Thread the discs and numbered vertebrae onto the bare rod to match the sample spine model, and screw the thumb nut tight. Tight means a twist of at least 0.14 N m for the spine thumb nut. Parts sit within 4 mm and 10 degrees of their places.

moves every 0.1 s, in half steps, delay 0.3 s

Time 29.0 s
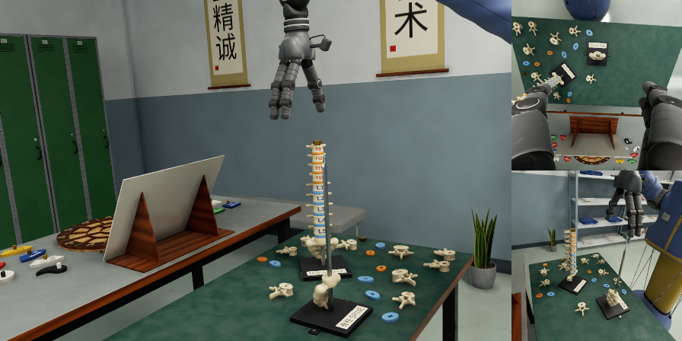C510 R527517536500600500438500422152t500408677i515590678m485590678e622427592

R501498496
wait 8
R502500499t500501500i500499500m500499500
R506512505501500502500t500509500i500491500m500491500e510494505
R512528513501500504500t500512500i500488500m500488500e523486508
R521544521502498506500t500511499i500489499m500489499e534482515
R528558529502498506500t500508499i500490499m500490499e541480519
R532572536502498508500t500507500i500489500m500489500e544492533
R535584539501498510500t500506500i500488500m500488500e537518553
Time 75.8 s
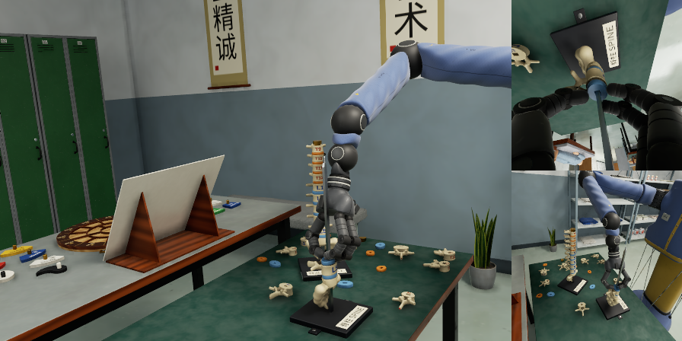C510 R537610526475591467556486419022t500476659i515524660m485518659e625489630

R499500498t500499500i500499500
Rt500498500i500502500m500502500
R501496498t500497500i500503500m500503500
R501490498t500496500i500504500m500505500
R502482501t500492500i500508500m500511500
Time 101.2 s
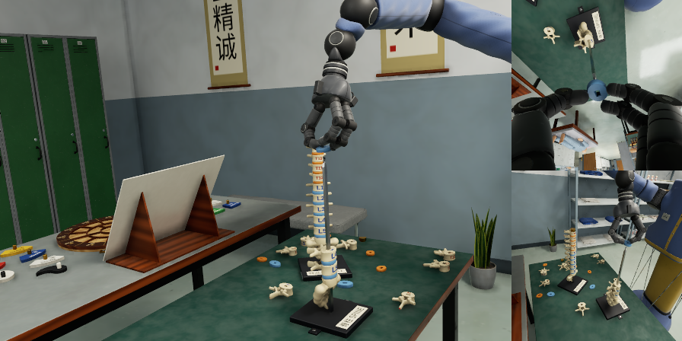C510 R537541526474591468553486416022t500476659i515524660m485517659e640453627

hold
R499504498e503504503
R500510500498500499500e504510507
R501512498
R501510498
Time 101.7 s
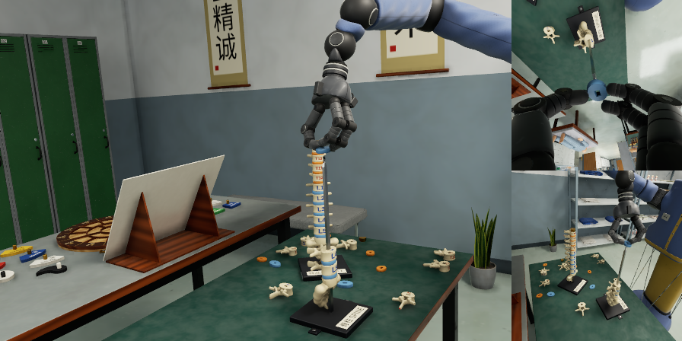C510 R537541526474591468553486416023t500476659i515524661m485518659e640453627

R501510496
R501510496
R501514496
R499518498
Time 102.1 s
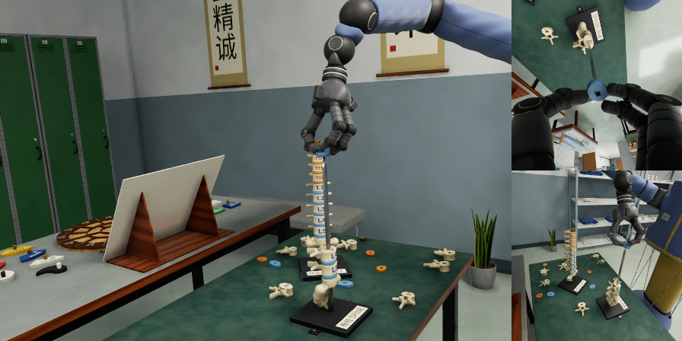C510 R537544527474591467553485417023t500476659i515524661m485518659e640455628

R499524498
R501528498
R501534498
R501542498e494526508
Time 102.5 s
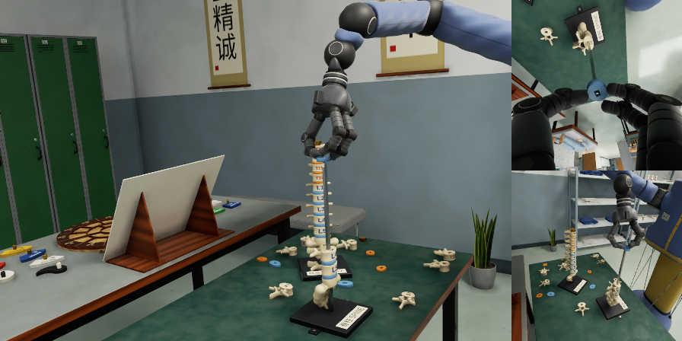C510 R537547526475591467553485417023t500476659i515524661m485518659e639458629

R499556498e490534509
R499568496e486542510
R499578496e485552513
R501588498e486558515
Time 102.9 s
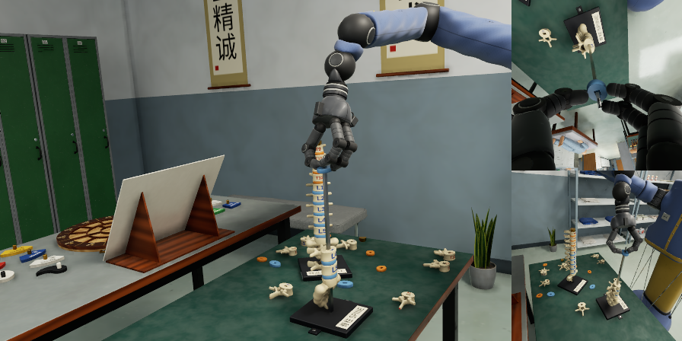C510 R537556527475591467553485417023t500476659i515524661m485518659e637463630

R501592498e486562515
R501594498e485562513
R501594498e484564509
R501590498e486562509
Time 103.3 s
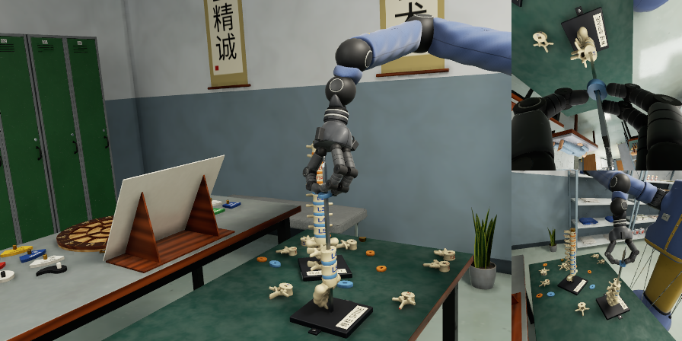C510 R537573526475591467553484417023t500476659i515524661m485518659e633473631

R499576498e487556506
R501560498e491544505
R501542496e495532504
R499526498e499522504
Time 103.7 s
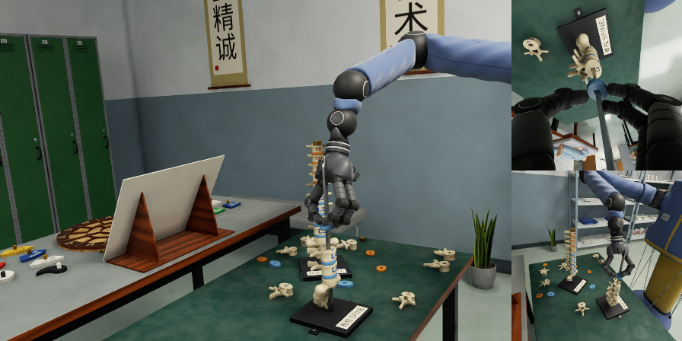C510 R537592526475591467553484417023t500476659i515524661m485518659e629485632

R499514498e501512504
R499508498
hold
hold
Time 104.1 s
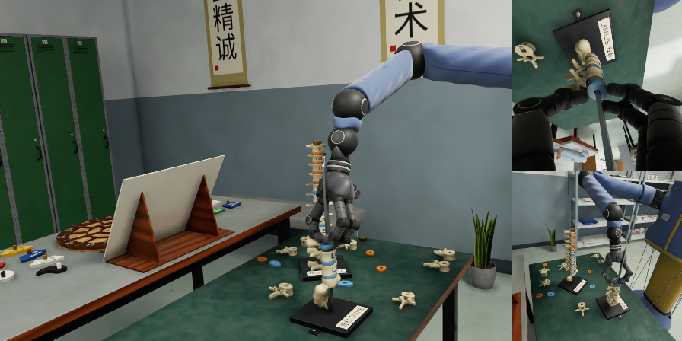C510 R537601526474591467553484417023t500476659i515524661m485518659e628490633

hold
R501500498t500501500i500498499
Rt500500501i500499500
Rt500498500i500502500m500502500
Rt500497500i500503500m500503500
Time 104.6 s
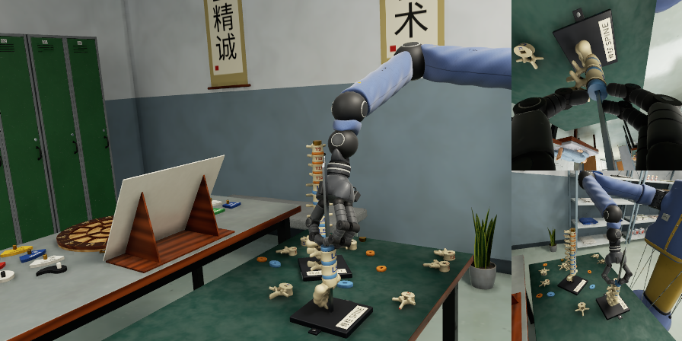C510 R537601526474591467553485417023t500476659i515524661m485518659e628490632

R501490498t500495500i500504500m500505500
R502482499t500492500i500508500m500510500
R506470505t500490500i500509500m500513501
R514462510m500511501
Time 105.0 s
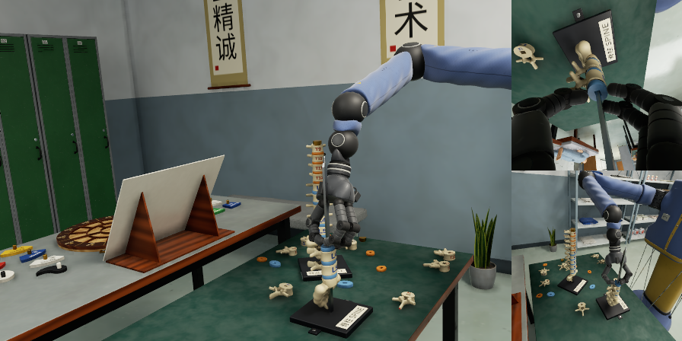C510 R537602526474591467553484417027t500474659i515526661m485520659e628490633

R531458526500504500500i500503500m500507501
R549462544501508502500e569478535
R567472563501512502500e594484546
R576484577501514504500e610494550
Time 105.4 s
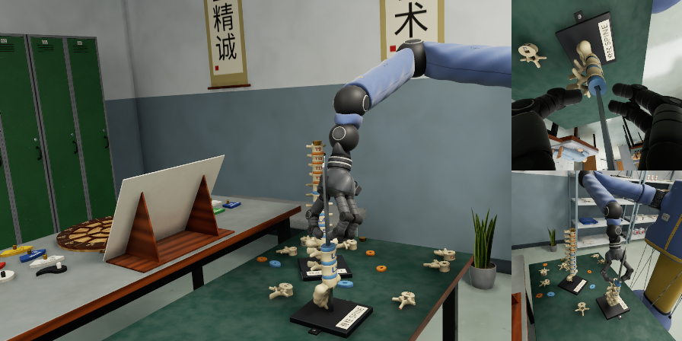C510 R539595529474591467553485416047t500464659i515535661m485533660e634486635

R575496586501516504500
R569502590503516503500
R562510594503518503500e620520543
R553514597502518506500e622522536
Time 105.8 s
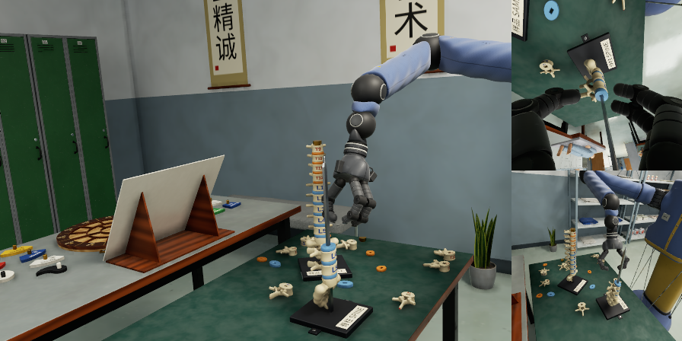C510 R553591543469590470545487412049t500463659i515535661m485535660e655484646

R546520601502518506500
R538524603501520504500
R529528606501520504500
R520530607501520504500e592532514
